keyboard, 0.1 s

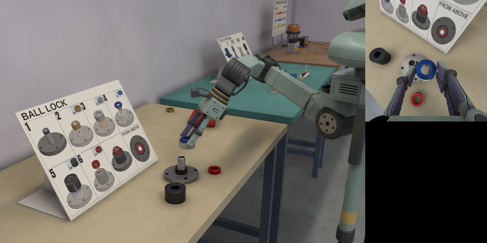R 24 452 1163, -56 83 -9, -16 0 99, 48. Base. Camera 1423, 0 32 95, 100 0 0

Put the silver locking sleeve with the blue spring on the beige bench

> d7 f7 w17 e2 x8
